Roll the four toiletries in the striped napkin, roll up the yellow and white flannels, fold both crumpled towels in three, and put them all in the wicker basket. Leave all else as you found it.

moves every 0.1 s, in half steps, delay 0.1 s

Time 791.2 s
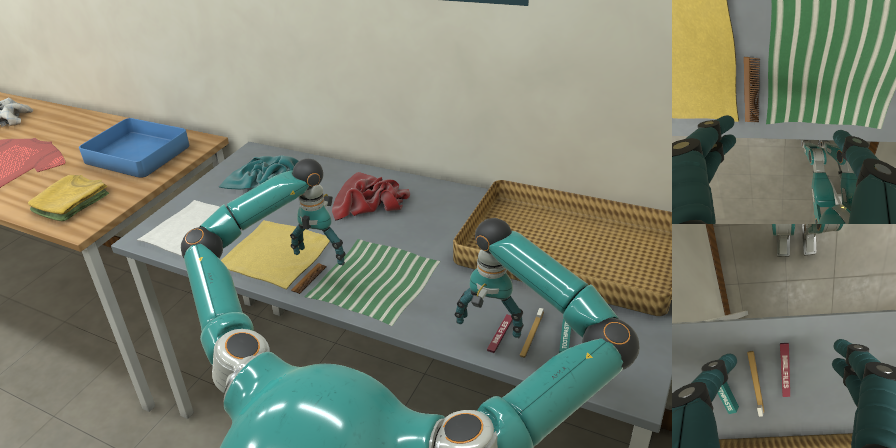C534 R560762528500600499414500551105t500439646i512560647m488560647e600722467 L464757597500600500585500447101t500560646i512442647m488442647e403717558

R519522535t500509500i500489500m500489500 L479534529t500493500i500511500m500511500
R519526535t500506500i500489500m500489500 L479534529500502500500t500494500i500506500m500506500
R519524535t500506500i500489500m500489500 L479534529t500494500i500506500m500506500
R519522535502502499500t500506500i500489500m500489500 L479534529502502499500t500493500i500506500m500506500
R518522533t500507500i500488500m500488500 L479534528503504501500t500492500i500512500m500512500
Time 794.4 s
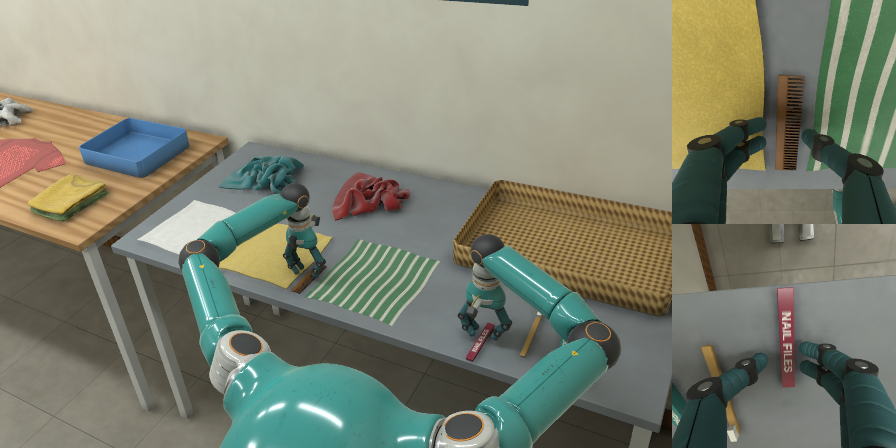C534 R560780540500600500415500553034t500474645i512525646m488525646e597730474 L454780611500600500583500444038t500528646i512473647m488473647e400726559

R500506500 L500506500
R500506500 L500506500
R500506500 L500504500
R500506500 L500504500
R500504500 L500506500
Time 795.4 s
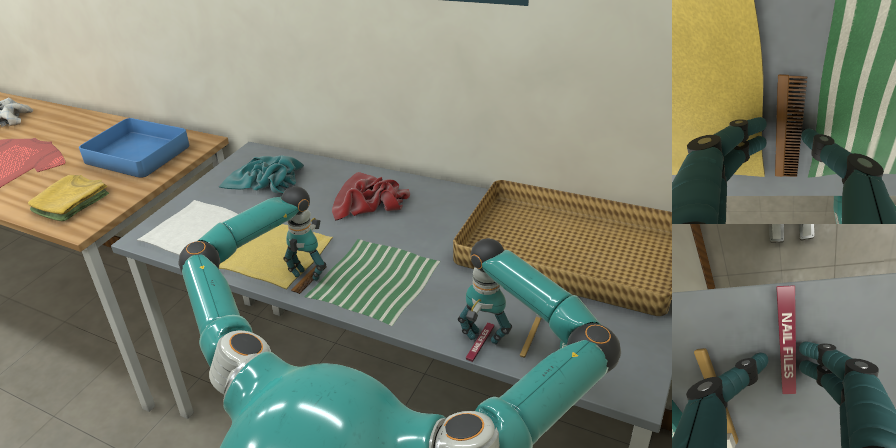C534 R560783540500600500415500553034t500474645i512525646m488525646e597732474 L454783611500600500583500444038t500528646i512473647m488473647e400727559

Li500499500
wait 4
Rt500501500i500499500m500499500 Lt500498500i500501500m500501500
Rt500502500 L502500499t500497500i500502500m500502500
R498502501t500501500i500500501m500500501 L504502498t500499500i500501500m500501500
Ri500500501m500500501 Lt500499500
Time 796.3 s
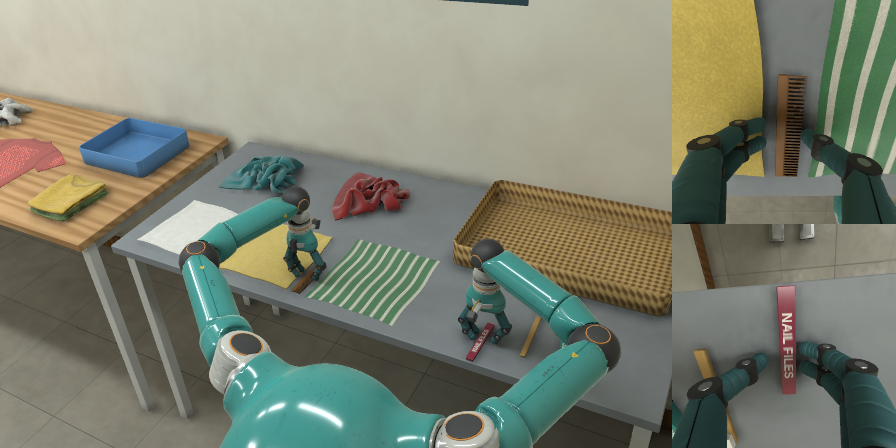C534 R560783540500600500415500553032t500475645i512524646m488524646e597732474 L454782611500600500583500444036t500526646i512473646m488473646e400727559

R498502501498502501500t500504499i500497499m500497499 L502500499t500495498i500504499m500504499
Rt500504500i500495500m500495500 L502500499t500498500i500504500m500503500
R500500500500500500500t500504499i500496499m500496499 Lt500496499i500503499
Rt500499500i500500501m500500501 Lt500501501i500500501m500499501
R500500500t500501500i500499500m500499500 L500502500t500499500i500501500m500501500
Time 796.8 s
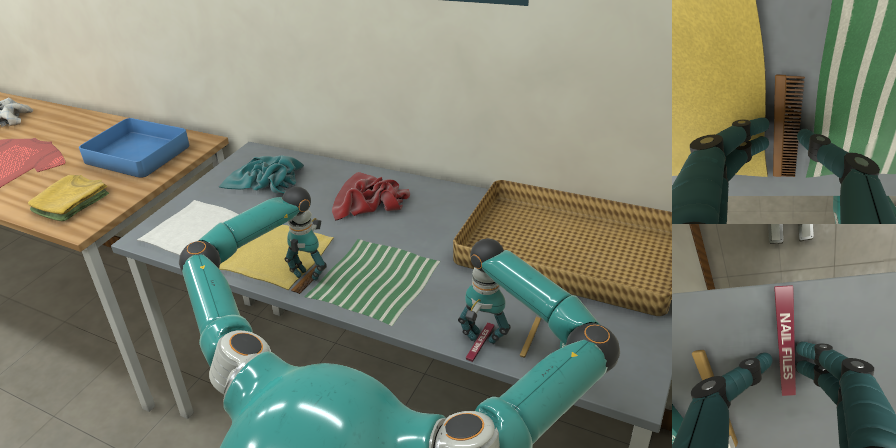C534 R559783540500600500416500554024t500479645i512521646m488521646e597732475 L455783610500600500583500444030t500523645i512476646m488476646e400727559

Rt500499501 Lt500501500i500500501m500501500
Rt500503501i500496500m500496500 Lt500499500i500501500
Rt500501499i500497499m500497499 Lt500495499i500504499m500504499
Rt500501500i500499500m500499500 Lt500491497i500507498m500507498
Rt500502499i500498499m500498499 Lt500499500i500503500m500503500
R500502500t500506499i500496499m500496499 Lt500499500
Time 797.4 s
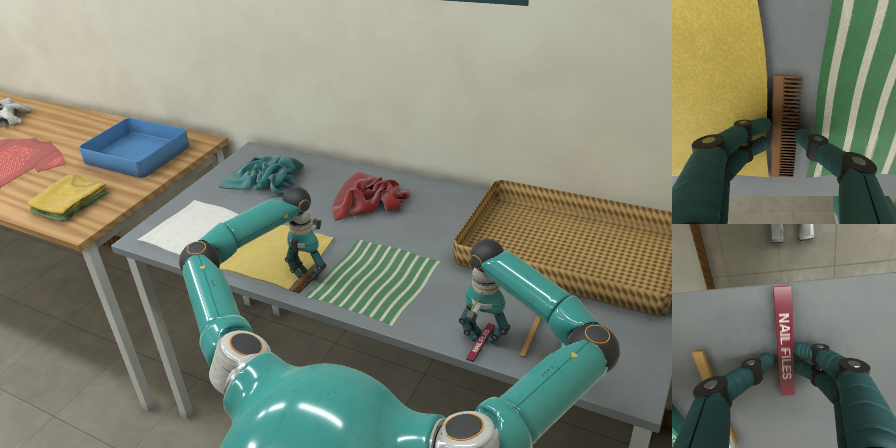C534 R559783540500600500416500554021t500480645i512518646m488518646e597732475 L455783610500600500583500444021t500518643i512480645m488480645e400727559

Rt500500501i500500501m500500501 Lt500499500i500502500m500501500
R500502500t500501500i500499500m500499500 Lt500497500m500502500
R501502502t500499501i500501501m500501501
R500504500t500501500i500499500m500499500 Lt500498500m500502500
R500502500 Lt500498500i500503500m500502500
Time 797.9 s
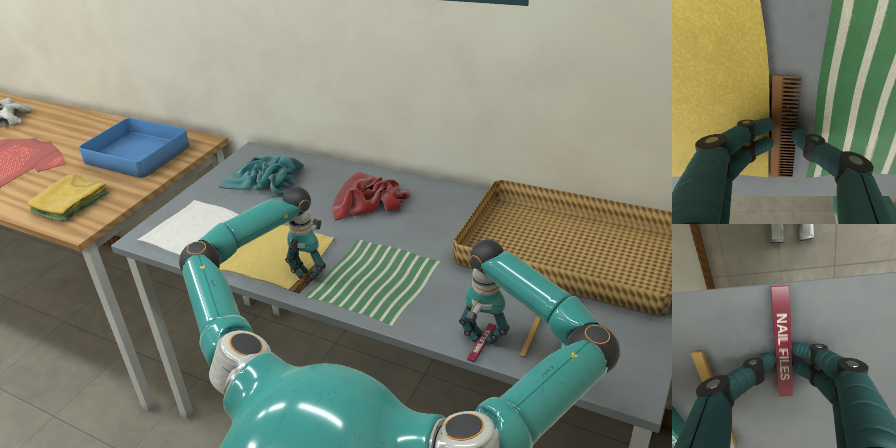C534 R560784540500600500416500554018t500482645i512517646m488517646e597732475 L455783610500600500583500444019t500517644i512481646m488481646e400727559

Rt500505499i500496499m500496499 Lm500503500
Rt500509497i500493498m500493498 Lt500498500i500503500
R500502500t500510496i500492497m500492497 Lt500497499i500504499m500504499
Ri500492497m500492497 Lt500496499i500505499m500505499
R500502500i500492497 L500500500t500495499i500505499m500505499
Rt500509497 Lt500494498i500505499m500505499
L500502500t500495499m500504499
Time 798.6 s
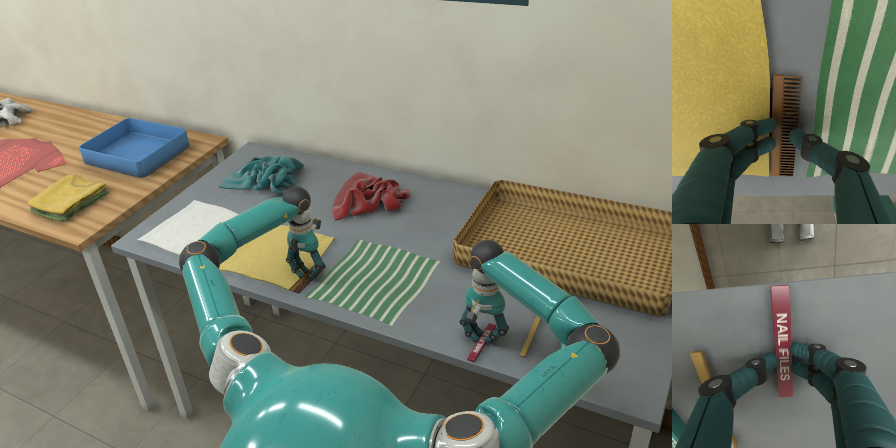C534 R559784540500600500416500554013t500485645i512515646m488515646e597732475 L455782610500600500583500444013t500514644i512484646m488484646e400726559

Lt500497499i500503499m500503499
hold
Lt500494498i500505499m500505499
Lt500492497i500507498m500507498
hold
L500502500t500491497
hold
Li500507498
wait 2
L501500502m500508498
L501498502t500496498i500505499m500505499
L500496500t500502500i500500499m500500499
L500494500t500506500i500496500m500496500
Lt500508500i500493500m500493500
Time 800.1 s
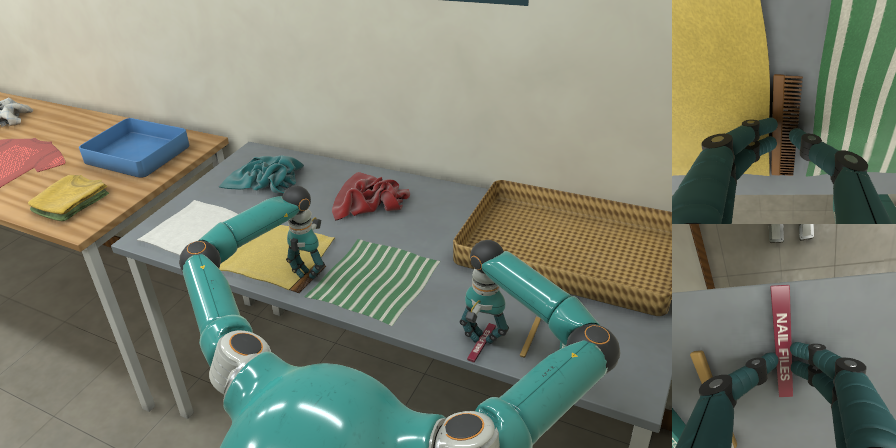C534 R559784540500600500416500554013t500485645i512515646m488515646e597732475 L455782610500600500583500444013t500515645i512485646m488485646e400726559

L501496502t500506501i500495501m500495501
Lt500506501i500494501m500494501
hold
Li500497500m500497500
Lt500501500
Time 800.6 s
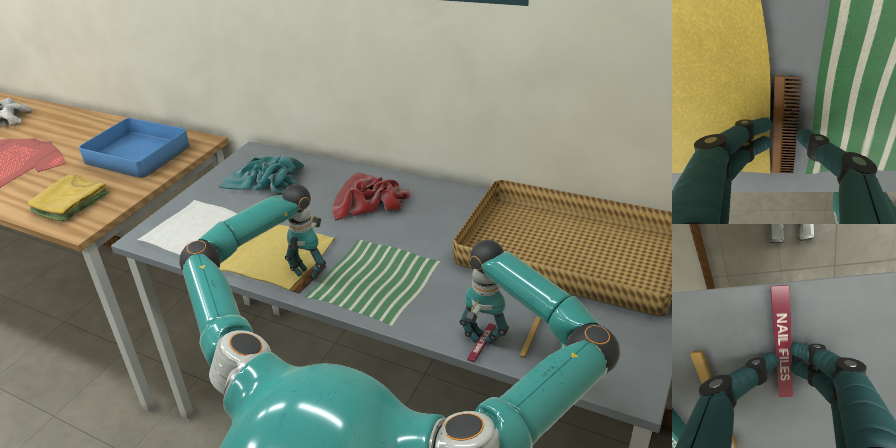C534 R559784540500600500416500554013t500485645i512515646m488515646e597732475 L455781611500600500583500444031t500524646i512477647m488477647e401726559

hold
Lt500503500i500497500m500497500
hold
hold
hold
Lt500503500i500497500m500497500
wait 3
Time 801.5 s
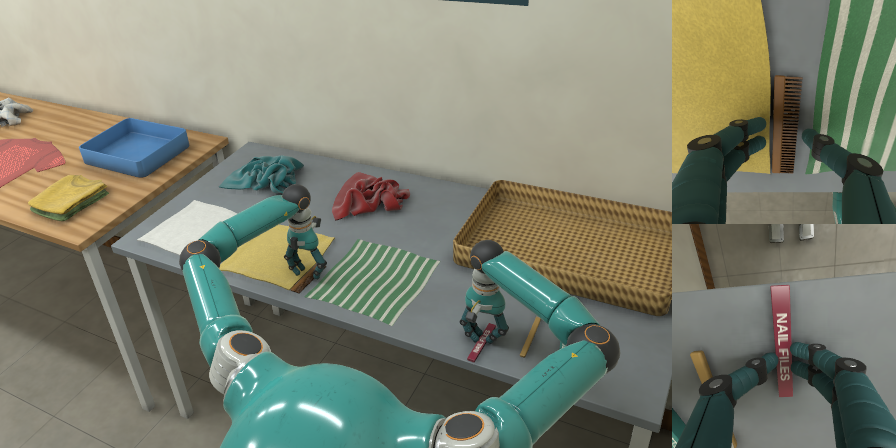C534 R559784540500600500416500554013t500485645i512515646m488515646e597732475 L455781611500600500583500444042t500530646i512471647m488471647e401726559

Lt500502500i500498500m500498500
L500502500
hold
L500506500
L500508500
L500506500
hold
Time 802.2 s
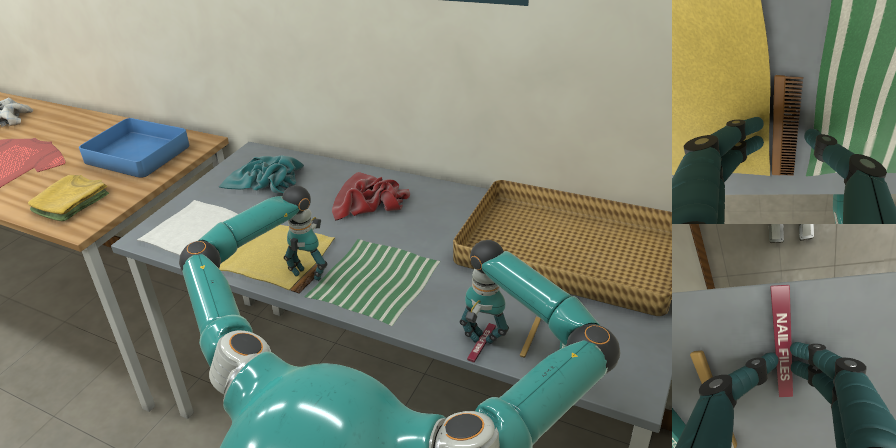C534 R559784540500600500416500554013t500485645i512515646m488515646e597732475 L455782611500600500583500444045t500531646i512470647m488470647e400727559

L500502500m500499500
Li500499500
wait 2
Lt500504500i500495500m500495500
hold
Li500495499m500495499
L500502500i500496499m500496499
Lt500503500i500494500m500494500
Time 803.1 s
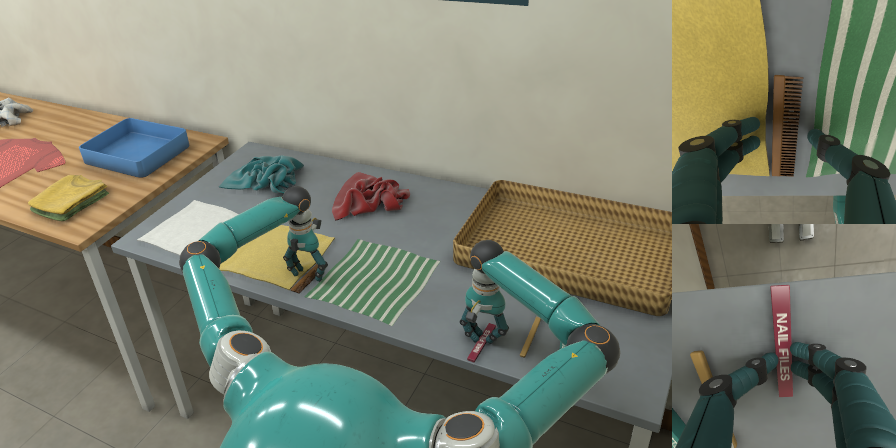C534 R559784540500600500416500554013t500485645i512515646m488515646e597732475 L455782611500600500583500444053t500535646i512465646m488465646e400727559

Li500494500m500494500
hold
hold
Lt500504500i500495500m500495500
L500502500
Lm500496501
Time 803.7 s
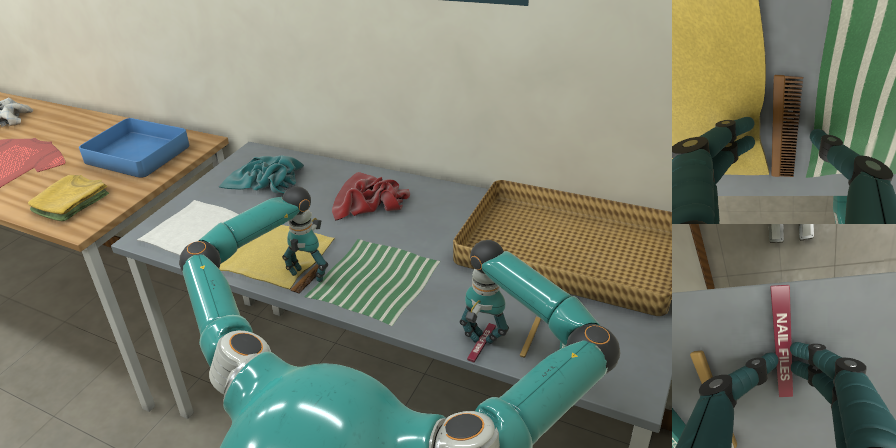C534 R559784540500600500416500554013t500485645i512515646m488515646e597732475 L455782610500600500583500444063t500539646i512458646m488459646e400727559

Lm500498501
Lt500504500i500496501m500496501
Lt500503500
Lt500506500i500494501m500494500
Li500495500m500494500
hold
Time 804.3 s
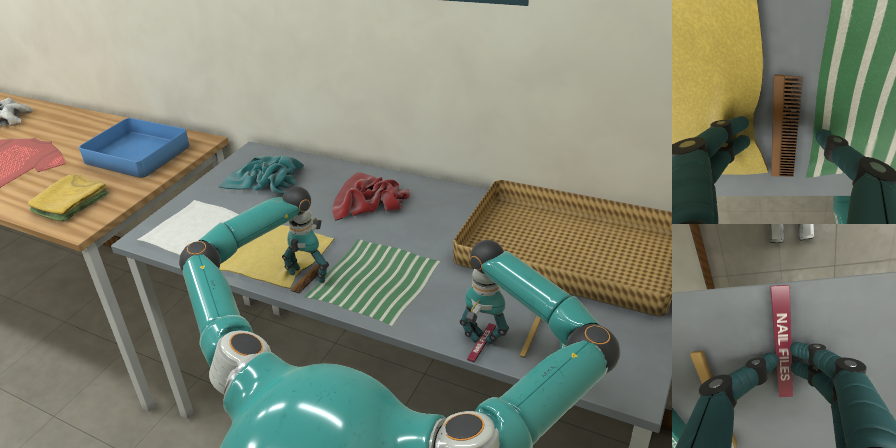C534 R559784540500600500416500554013t500485645i512515646m488515646e597732475 L455782610500600500583500444077t500546646i512452647m488452647e400727559

hold
Lt500503499i500496499m500495499
Lm500496499
Lt500505500i500495499m500494499
Li500496500
Lm500497500
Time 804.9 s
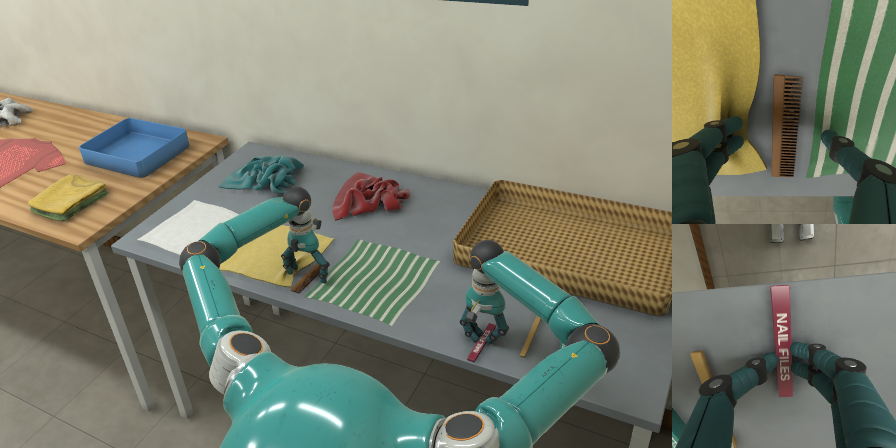C534 R559784540500600500416500554013t500485645i512515646m488515646e597732475 L455783610500600500583500444089t500552645i512446646m488446646e400727559

Lm500499500
Li500500501m500501501
Li500501501
Li500502501m500502501
L498496501i500503500m500503500
L498490501m500503500
L500488500t500497500i500504500m500505500
L500492500t500499500i500501500m500501500
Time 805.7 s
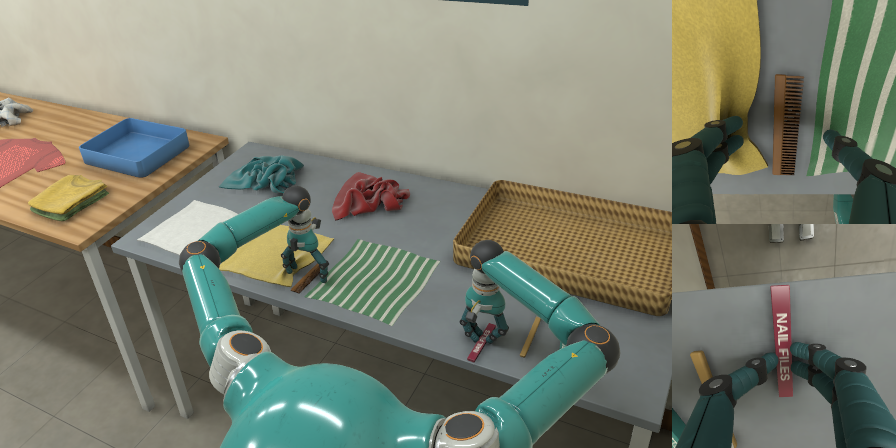C534 R559784540500600500416500554013t500485645i512515646m488515646e597732475 L454781610500600500583500444088t500552646i512448647m488448647e400726559

L501496502t500496500i500503500m500504500
Lt500501500i500501500m500501500
Lt500497500i500504500m500505500
Lt500499500i500503500m500503500
Lt500499500i500501500m500502500
Lt500495500i500504500m500504500
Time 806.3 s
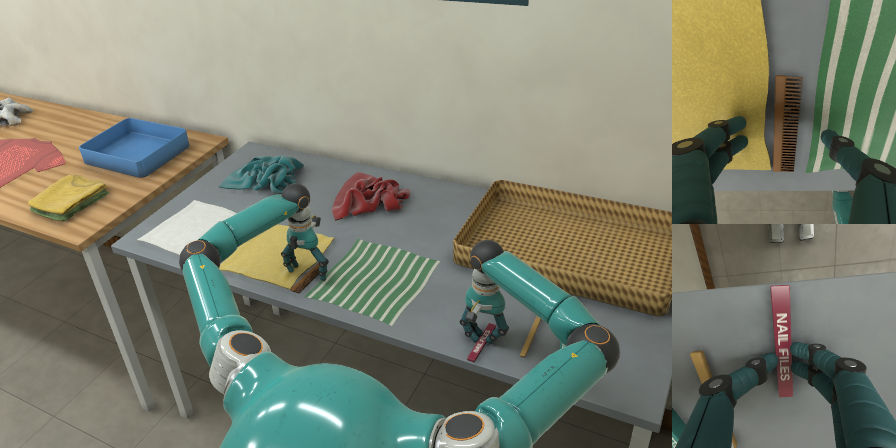C534 R559784540500600500416500554013t500485645i512515646m488515646e597732475 L455780611500600500583500444080t500549646i512452647m488453647e400726559

Lt500501500i500501500m500501500
Lt500496500i500504500m500505500
Lt500500499i500501500m500499500
Lt500497500i500503500m500503500
Lt500499500m500501500
Lt500498500m500503500
Lt500493500i500506500m500506500
Lt500498500i500502500m500502500
Lt500494500i500505500m500505500
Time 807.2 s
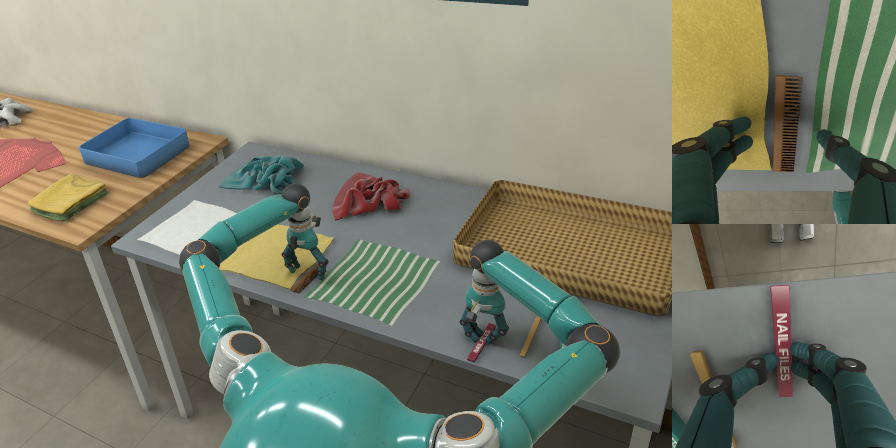C534 R559784540500600500416500554013t500485645i512515646m488515646e597732475 L455780611500600500583500444066t500542645i512458647m488459647e400726559

Lt500498500i500501500m500502500
Lt500494500i500504500m500504500
Lt500496500i500505500m500504500
Li500503500m500503500
Li500503500
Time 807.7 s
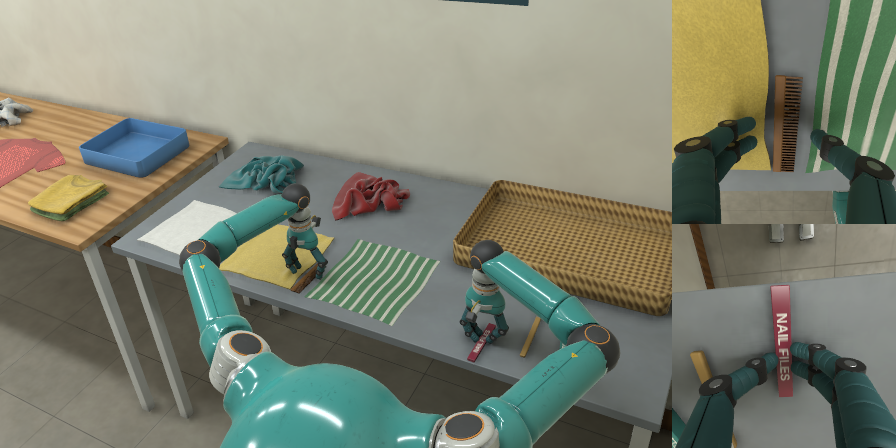C534 R559784540500600500416500554013t500485645i512515646m488515646e597732475 L455780611500600500583500444056t500537645i512463647m488464647e400726559

Lt500496500i500503500m500503500
Lt500497500i500504500m500503500
L502500499t500497500i500502500
Lt500497500i500503500m500503500
hold
L500500500t500494499i500506499m500505499
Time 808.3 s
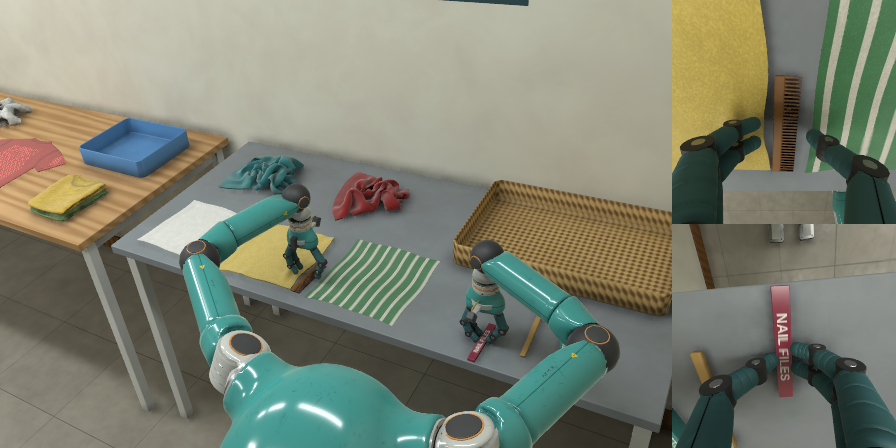C534 R559784540500600500416500554013t500485645i512515646m488515646e597732475 L455780611500600500583500444048t500532646i512467647m488468647e401726559

Lt500498500i500502500m500502500
Lt500495499i500504499m500504499
Lt500500501i500501500m500500501
Lt500496499i500504499m500503499
Lt500500501i500502500m500502500
Lt500497500i500502500m500503500
Lt500501501m500501501
Lt500501500
hold
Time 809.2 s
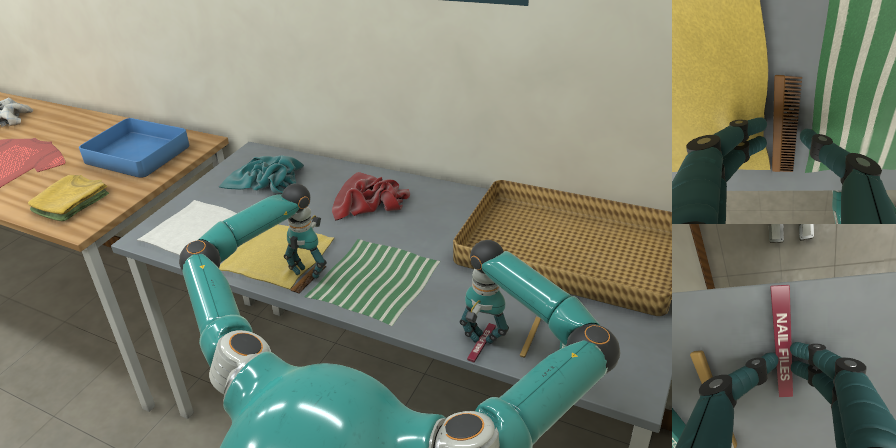C534 R559784540500600500416500554013t500485645i512515646m488515646e597732475 L455780610500600500583500444037t500527646i512474646m488473647e400726559

hold
L502504499
L504506500
L504508500500502500500t500499500
L504506500
hold
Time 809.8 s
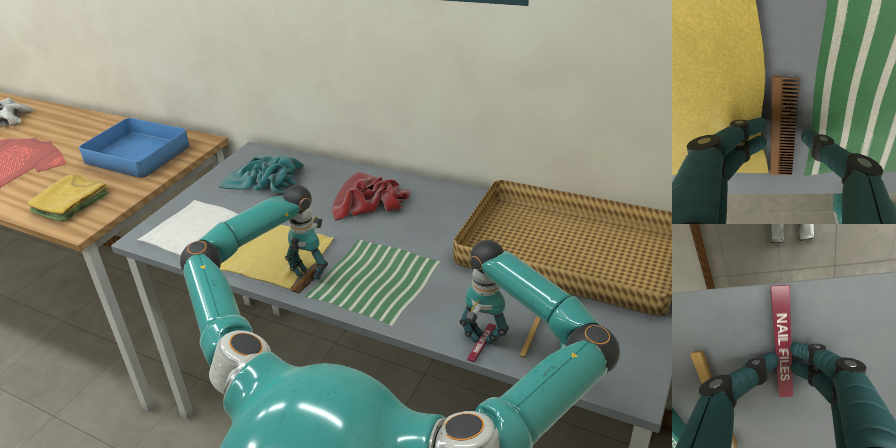C534 R559784540500600500416500554013t500485645i512515646m488515646e597732475 L456782610500600500582500443037t500527645i512474646m488473647e401727559

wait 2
L500502500
hold
L500504500
L500504500
L500504500
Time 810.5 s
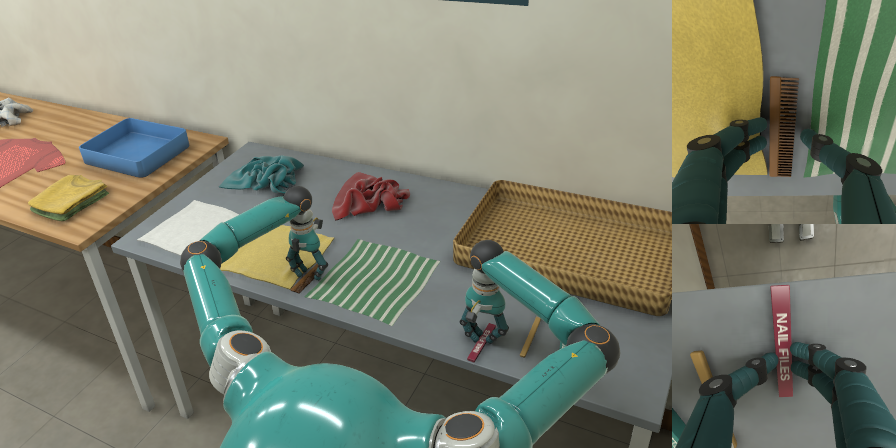C534 R559784540500600500416500554013t500485645i512515646m488515646e597732475 L456782610500600500582500443036t500527645i512474646m488473647e401727559

L500504500m500501500
hold
hold
L500504500i500500501
hold
hold
Lm500500499
hold
Li500501500
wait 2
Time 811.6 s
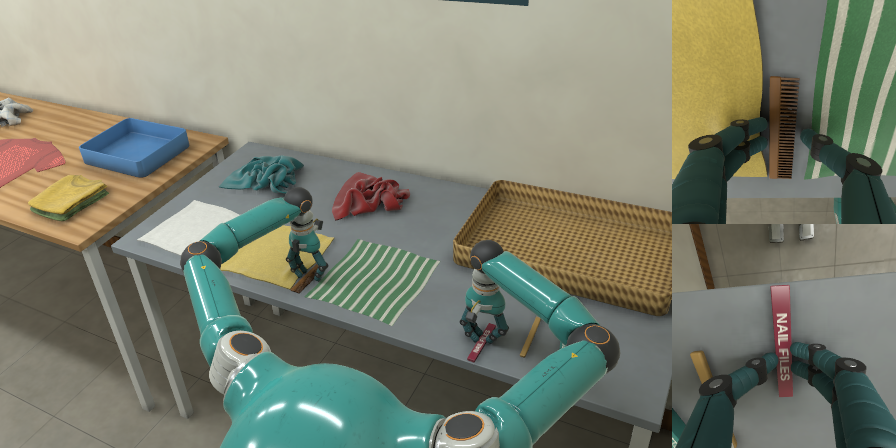C534 R559784540500600500416500554013t500485645i512515646m488515646e597732475 L456783610500600500582500443036t500527645i512474647m488474646e401727559

L500498500m500500501
L502498499499498498500
L504498500
L506500499
L507500496i500499500
L505500497
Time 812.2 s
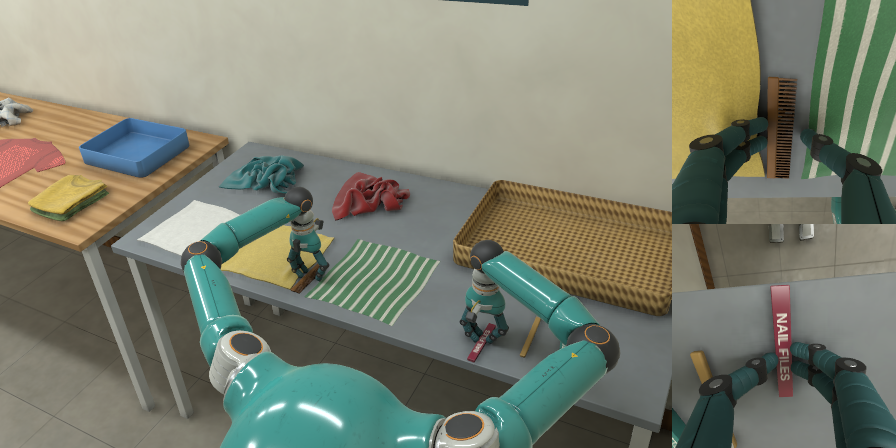C534 R559784540500600500416500554013t500485645i512515646m488515646e597732475 L457783610501600500583499444036t500527645i512474647m488474647e401727559

L504500498
hold
L498500501
L495500503
L493500504
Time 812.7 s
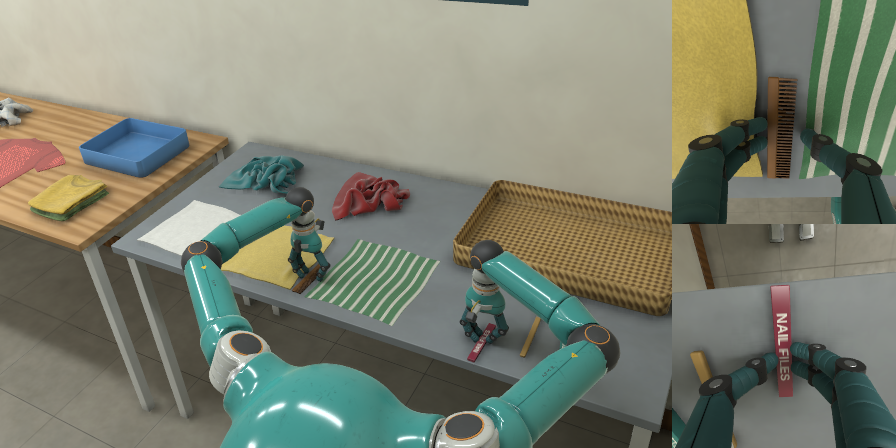C534 R559784540500600500416500554013t500485645i512515646m488515646e597732475 L457783610501600500583499444036t500527645i512474647m488474647e401727559

hold
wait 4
L500502500
L500504500
hold
L500504500
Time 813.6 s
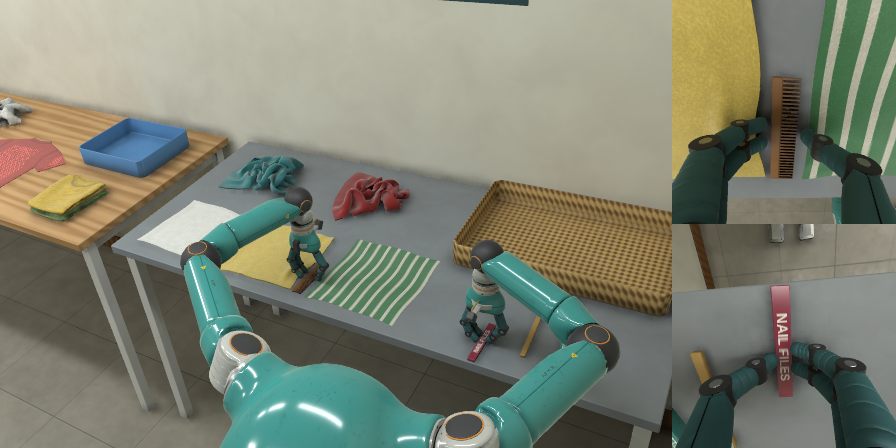C534 R559784540500600500416500554013t500485645i512515646m488515646e597732475 L456783610501600500583499444036t500527645i512474647m488474647e401727559

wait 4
Lt500501500
hold
Lm500499500
hold
hold
Lt500499500i500502500m500501500
Lt500495499i500504499m500504499
L500504500t500494499i500505499
Lm500505499
Li500503500
Lt500497500i500503500m500504500
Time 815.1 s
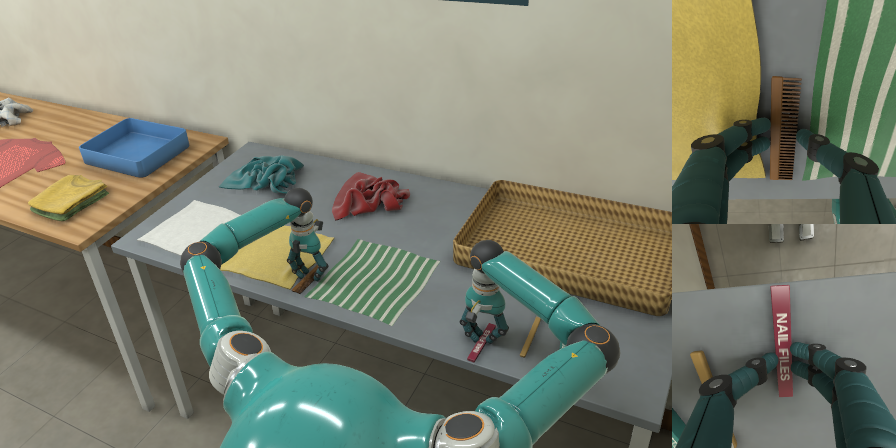C534 R559784540500600500416500554013t500485645i512515646m488515646e597732475 L456783610501600500583500444026t500521645i512478646m488479646e401727559

Li500503500
L501504502i500503500
Lt500497499i500504499m500504499
Lt500496499
L500502500
hold
Lm500503500
L501504502
hold
hold
L500504500
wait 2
R501500502 L500500500
R501496502 L500498500
R501492502 L501492502
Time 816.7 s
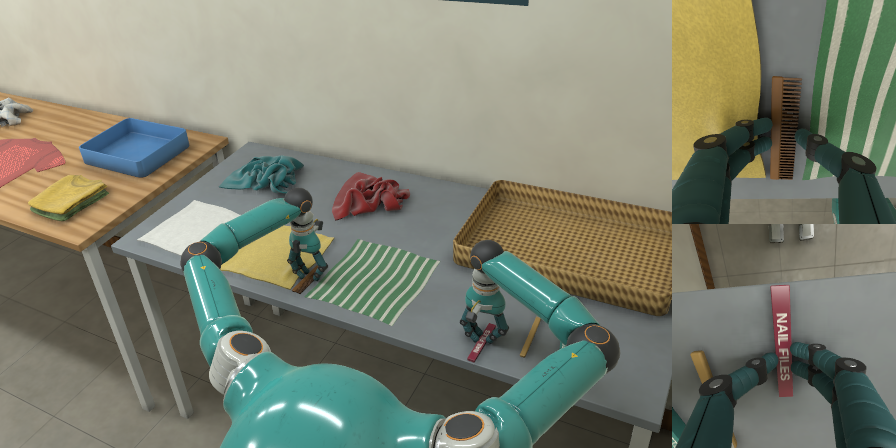C534 R560784540500600500416500554013t500485645i512515646m488515646e596732475 L456783610501600500583499444024t500520645i512480646m488479646e401727559

R500488500 L501488502m500504499
R500486500t500506498i500495499m500495499 L500486500t500497499i500503500
R500484500t500505498i500496499m500496499 L500484500m500503499
R500480500t500506497i500496499m500496499 L500480500t500500501i500500501m500501501
R500484500t500507497i500495499m500495499 L500484500t500499502i500502501m500502501
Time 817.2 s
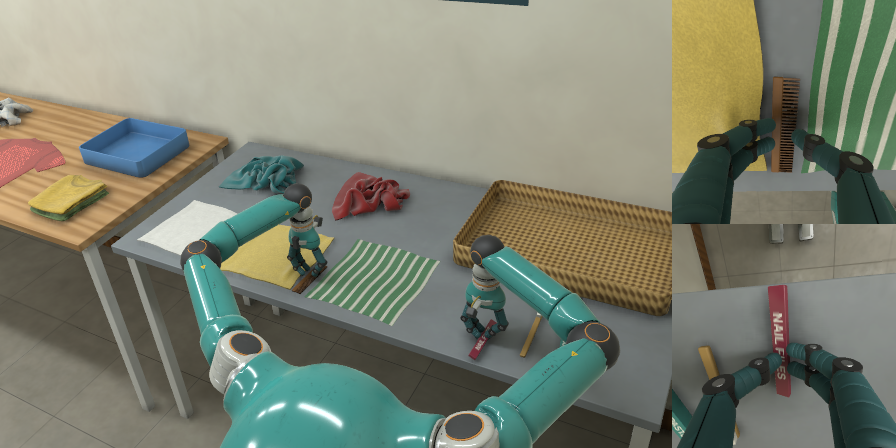C534 R560780540500600500416500554005t500489644i512510645m488510645e596731475 L456779610501600500583499444016t500517644i512483646m488484645e401726559

L500494500i500503501m500502501
Lt500497501m500503501
R500500500t500508497 L500500500t500498500i500501500m500502500
Lt500500499i500499500m500501500
Lt500505501i500495501m500496501
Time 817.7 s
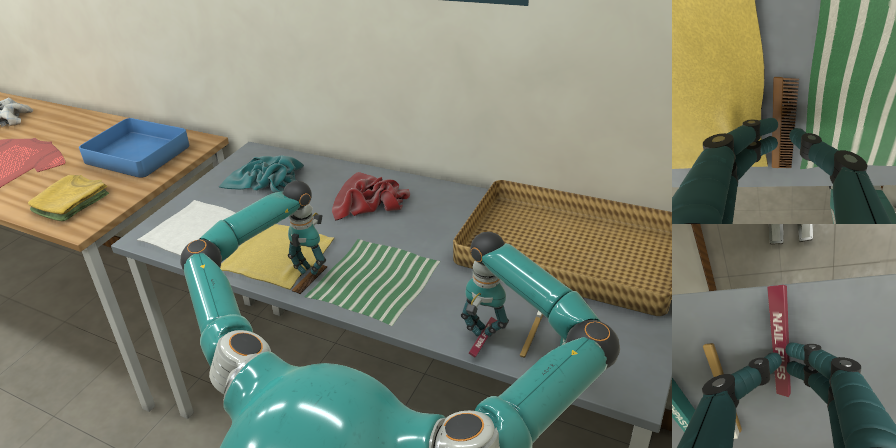C534 R560779540500600500416500554004t500489644i512510645m488510645e596730475 L456778610501600500583499444012t500515645i512485646m488486647e401726559

Lt500517505i500482505m500481505
Lt500537506i500466506m500468505
Lt500551500i500459502m500451501
Lt500542496i500465498m500457496
Lt500526494i500474495
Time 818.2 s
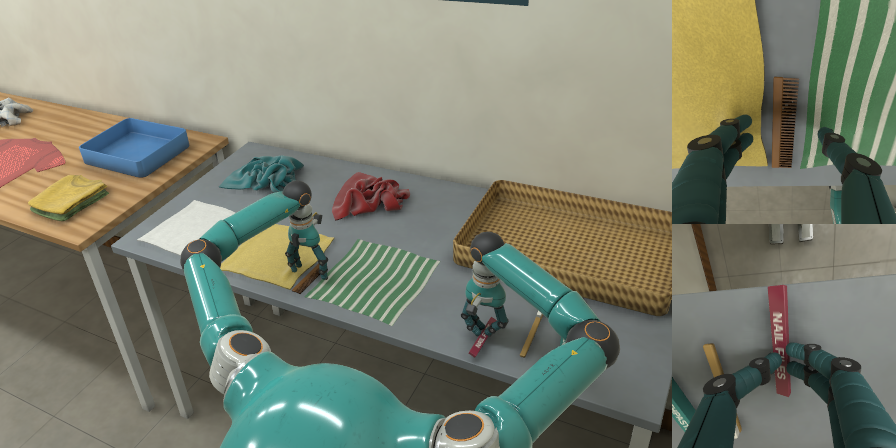C534 R560779540500600500416500554004t500489644i512510645m488510645e596730475 L456778610501600500583499444104t500563649i512445652m488440651e401726559

Lt500512496i500481495m500486495
Lt500504499m500494498
Li500494498
Lt500493500i500506499m500505500
L500502500i500504500m500504500
Lt500497501i500502501m500503501
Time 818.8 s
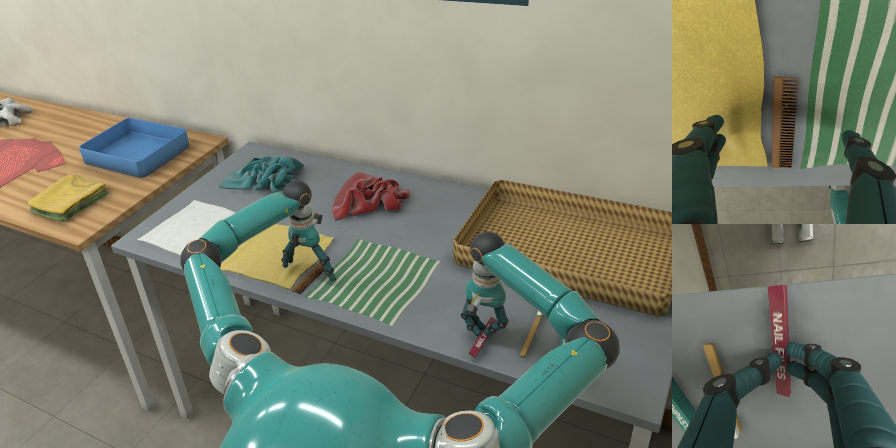C534 R560779540500600500416500554004t500489644i512510645m488510645e596730475 L456778610501600500583499444123t500570646i512430647m488430647e401726559

L500502500t500497499i500503499m500503499
L499502498t500491499i500511499m500511499
Lt500491499i500510499m500510499
L498502501t500492499i500511499m500511499
Lt500494500i500512500m500512500
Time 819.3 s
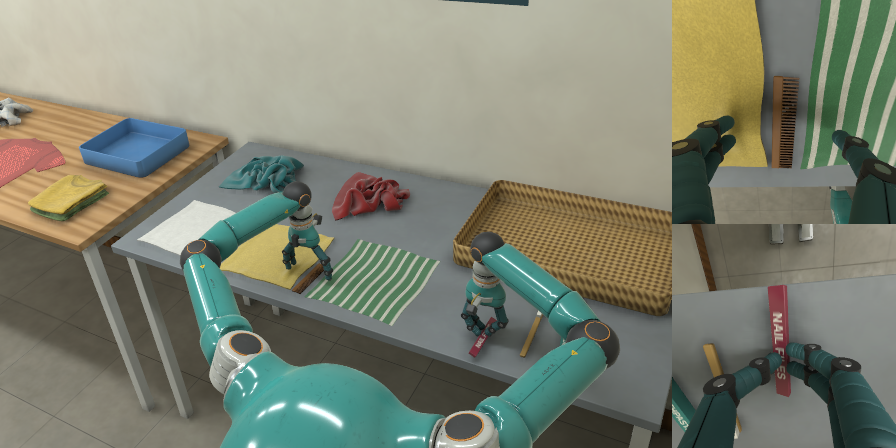C534 R560779540500600500416500554004t500489644i512510645m488510645e596730475 L456779610501600500583499444102t500560646i512441646m488441647e401726559

L500504500t500495500i500513500m500512500
Lt500494500i500513497m500513498
L499502498t500493500i500513492m500512493
Lt500492500i500513487m500513488
L498502501t500492498i500512487m500512486
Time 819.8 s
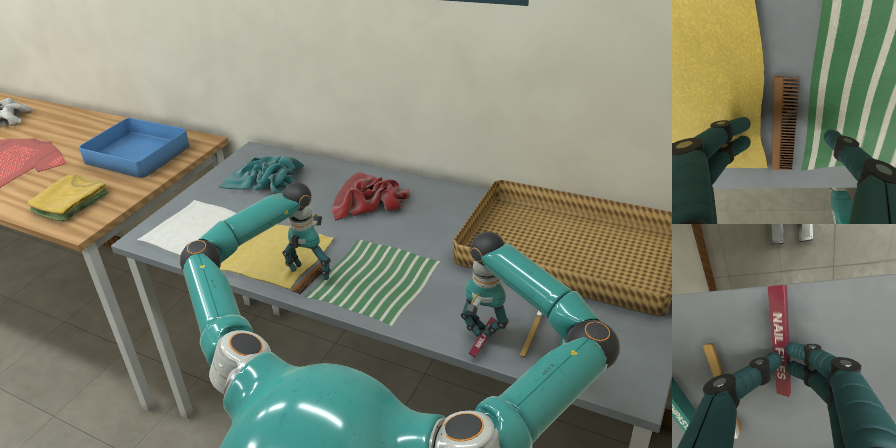C534 R560779540500600500416500554004t500489644i512510645m488510645e596730475 L456779610501600500583499444074t500551646i512461641m488460642e401726559

Lt500491494i500509491m500510490
L500502500t500491491i500503496m500503495
Lt500490488i500503499m500503499
Lt500488489
Lt500491495i500501500m500501500
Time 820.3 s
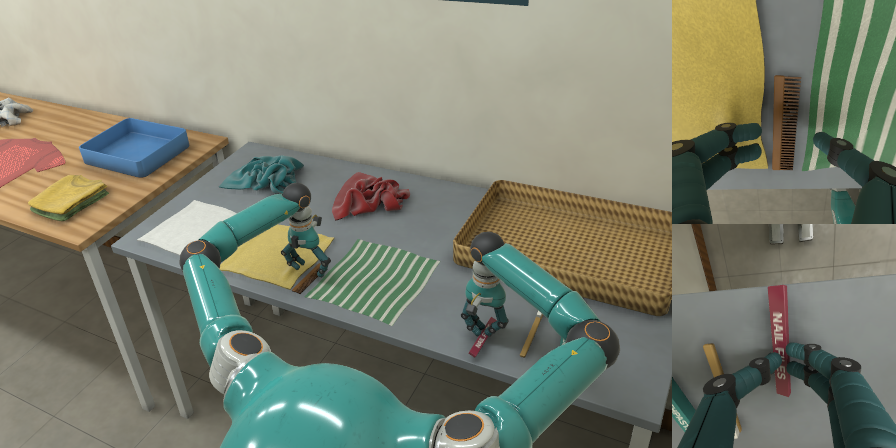C534 R560779540500600500416500554004t500489644i512510645m488510645e596730475 L456780610501600500583499444048t500536635i512471631m488471631e401726559

Lt500501503i500503499m500503499
Lt500504502i500501500m500501500
Lt500500497
Lt500496495i500499500
hold
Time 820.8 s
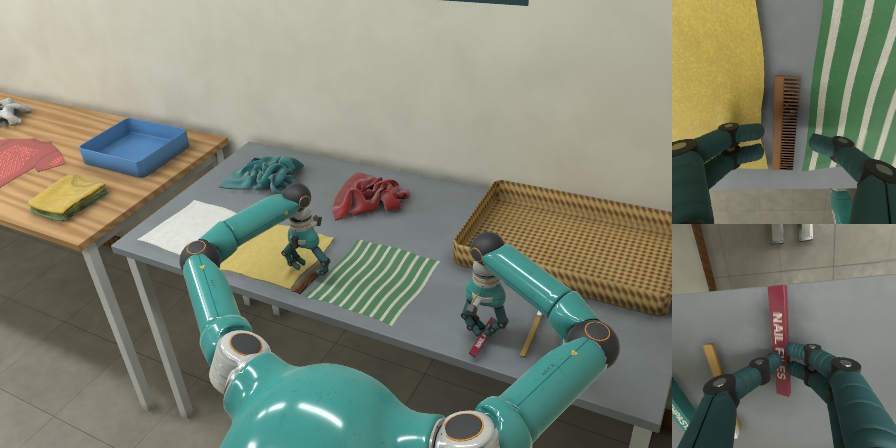C534 R560779540500600500416500554004t500489644i512510645m488510645e596730475 L456780610501600500583499444043t500533631i512473630m488473631e401726559

L500504500t500497499
L499510498t500498500
L497516499501500502500i500501500m500501500
L498516501t500497499i500502499m500503499
L500518500t500499500i500501500m500501500
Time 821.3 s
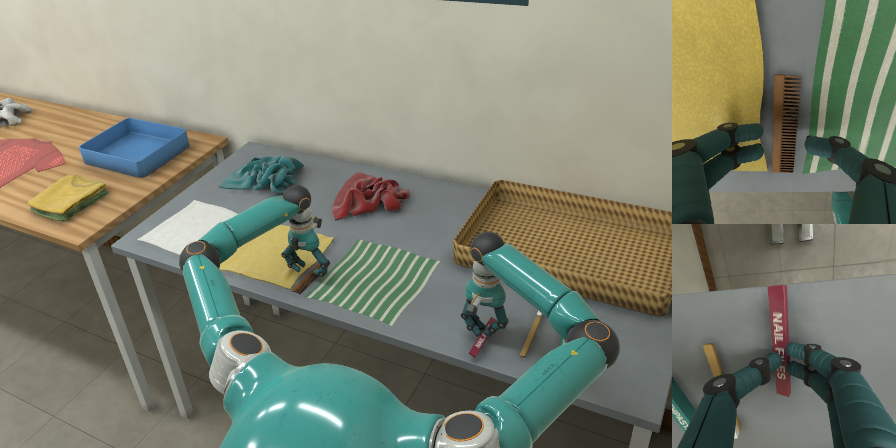C534 R560779540500600500416500554004t500489644i512510645m488510645e596730475 L455782610500600500583500444039t500529630i512473630m488473631e400727559

L500518500t500497499i500502500m500502499
L498514501t500500501i500500501m500501500
L500506500m500500501
Rt500509496
L500500500m500499500
